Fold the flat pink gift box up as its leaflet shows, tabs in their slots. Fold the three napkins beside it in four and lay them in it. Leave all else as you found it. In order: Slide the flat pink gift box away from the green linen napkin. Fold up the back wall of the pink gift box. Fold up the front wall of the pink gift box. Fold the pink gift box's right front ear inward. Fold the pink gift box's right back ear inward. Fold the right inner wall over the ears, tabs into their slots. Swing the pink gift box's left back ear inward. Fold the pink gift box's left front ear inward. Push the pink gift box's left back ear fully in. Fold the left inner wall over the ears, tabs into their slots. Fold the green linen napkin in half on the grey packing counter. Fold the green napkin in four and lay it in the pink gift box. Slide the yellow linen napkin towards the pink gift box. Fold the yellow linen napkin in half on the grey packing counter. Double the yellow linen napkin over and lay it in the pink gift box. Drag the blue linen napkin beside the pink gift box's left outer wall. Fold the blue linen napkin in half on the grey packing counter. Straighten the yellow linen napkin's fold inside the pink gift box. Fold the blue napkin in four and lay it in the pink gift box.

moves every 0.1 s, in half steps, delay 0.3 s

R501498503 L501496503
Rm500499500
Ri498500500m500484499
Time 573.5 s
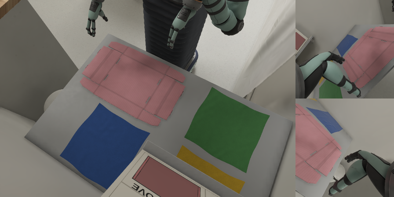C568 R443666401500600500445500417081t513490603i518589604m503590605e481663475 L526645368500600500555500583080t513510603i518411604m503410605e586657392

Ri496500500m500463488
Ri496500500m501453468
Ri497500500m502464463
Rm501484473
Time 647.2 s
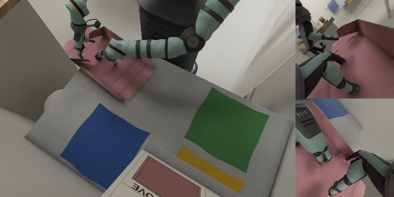C568 R425685384514597519445524420061t513489603i513588603m505537562e424642468 L448696373498600500589501455076t514503603i518414605m503414605e539638358

Ri500499500 Lm500500501
Ri500498500
Ri500499501 Lm500500502
Ri500501500
Ri500502500
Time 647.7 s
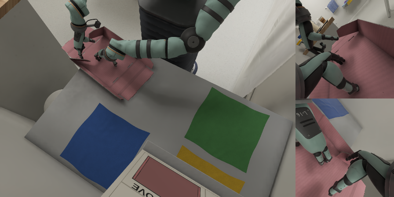C568 R425685384514597519445524420060t513489603i513587604m505537562e424642468 L448696373498600500589501455076t514503603i518414605m503414605e539638358

Lt501500500
hold
hold
Ri500502499
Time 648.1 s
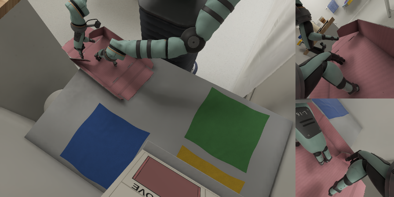C568 R425685384514597520445524420060t513489603i513588604m505537562e424642468 L448695373498600500589502455076t514503603i518414605m504415605e539638357

hold
hold
Ri500502499
hold
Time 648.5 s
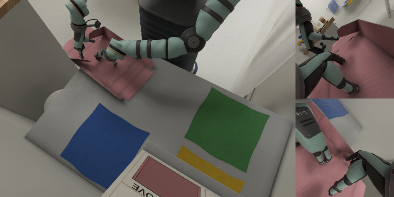C568 R425685384514597520445524420060t513489603i513587604m505537562e424642468 L448695373498600500589502455076t514503603i518414605m504415605e539638357

Lm499500501
Ri500503499
Lt500500501
hold
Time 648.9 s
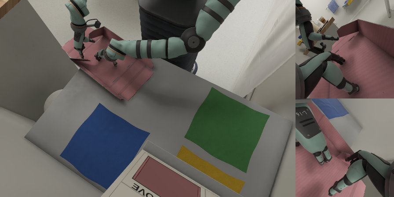C568 R425685384514597519445524420059t513489603i513586605m505537562e424642468 L448695373498600500589502455076t514503603i518414605m504415605e539638357

Ri500503499
Ri500503499
R499492511503500499500i500503499
R498484530506500496500i500503499 Lt500500499
R490478542i500501500 Lm500499500
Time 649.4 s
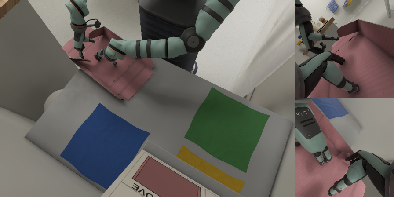C568 R425685384514597519445524420060t513489603i513588604m505537562e424642468 L448695373498600500589502455075t514503604i518414605m503415605e539638358

R481474544i500499500
R477474538498498499500 Lt500499500
R481472531494492504500
R485472526490488506500 Lt501499501m500499501
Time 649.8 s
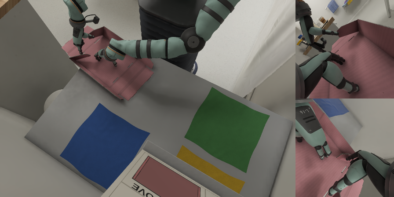C568 R423682391515596522445527421061t513489603i513590603m505537562e421638475 L448696373498600500589502455076t514503603i518414605m503415605e539638358

R484472528488488507500
R481478531487486509500
R478488531485482508500e517486557 Lt500499500
R475496532484480505500 Lm500499502
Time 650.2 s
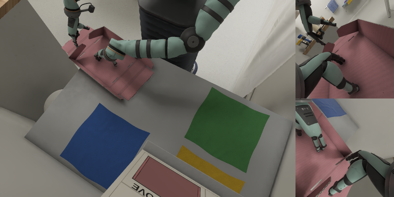C568 R418676398511598517450520416061t513489603i513589604m505537562e420633485 L448696373499600500589501455076t514503604i518414605m503415605e539638358

R474502534482480505500
R473504536482478505500
R471506537481476506500
R470510539479476506500
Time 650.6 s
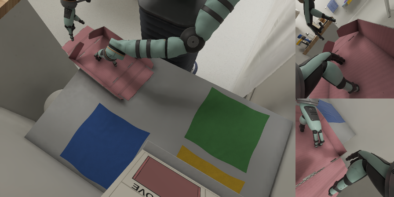C568 R413674404504600506461507408061t513489603i513589604m505537562e424629499 L448696373499600500589501455075t514503604i518414605m503415605e539638357

R470512539479474506500
R472512535479474507500
R473514533479474507500
R472518535480476504500
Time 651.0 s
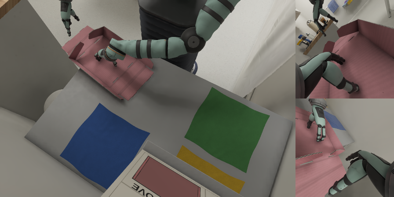C568 R406676413501600491479492403061t513489603i513589604m505537562e428622509 L448695373498600500589502455075t514502604i518414605m503414605e539638357

R471522532479476501500
R474526530476474499500
R477530529477474497500
R479534525479476498500
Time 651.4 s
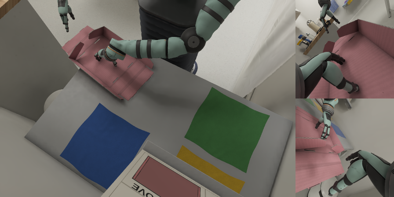C568 R400680420501597476497476403061t513489603i513589604m505537562e433623513 L448695373498600500589502455075t514502604i518414605m503414605e539638357

R480538522479478498500
R487540518481480497500
R491538513483480498500
R493538510483482498500e492534445 Lm500499500
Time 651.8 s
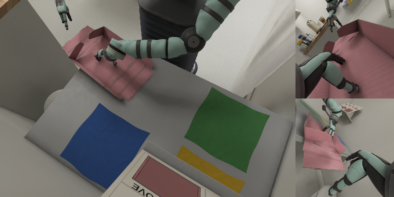C568 R394687426509591460515459410061t513489603i513589604m505537562e438637506 L448695373498600500589502455075t514502604i518414605m503415605e539639357

R495540506486486497500e491534437
R497540505487488496500e488528434
R498540504487488496500e482520429
R502530501493492496500e482512442
